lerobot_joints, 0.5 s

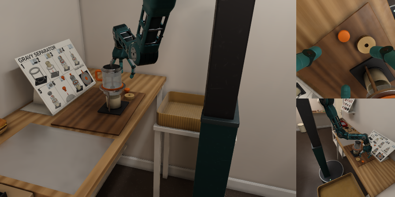R joints 48 20 84 -11 -67 -162, 383 -369 129, 0 2 -100, -42 91 2, 92, tips 0 -54 152, 47 27 152, -47 27 152. Torso joints 844. Base. Camera -90 771 589, 25 -86 -44, -96 -28 1
{"j1.pos": 48.4, "j2.pos": 20.2, "j3.pos": 84.2, "j4.pos": -11.2, "j5.pos": -66.9, "j6.pos": -162.2, "grip.pos": 62, "thumb_x.pos": 0.0, "thumb_y.pos": -53.9, "thumb_z.pos": 152.1, "index_x.pos": 46.8, "index_y.pos": 27.0, "index_z.pos": 152.4, "middle_x.pos": -47.2, "middle_y.pos": 27.3, "middle_z.pos": 152.2, "t1.pos": 844.1, "forward.pos": 0.0, "left.pos": 0.0, "turn_left.pos": 0.0}

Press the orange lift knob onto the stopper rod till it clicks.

{"j1.pos": 52.1, "j2.pos": 21.5, "j3.pos": 70.4, "j4.pos": -11.3, "j5.pos": -53.2, "j6.pos": -161.9, "grip.pos": 62, "thumb_x.pos": 0.0, "thumb_y.pos": -54.6, "thumb_z.pos": 152.1, "index_x.pos": 46.4, "index_y.pos": 27.2, "index_z.pos": 152.4, "middle_x.pos": -47.4, "middle_y.pos": 26.8, "middle_z.pos": 152.3, "t1.pos": 844.1, "forward.pos": 0.0, "left.pos": 0.0, "turn_left.pos": 0.0}
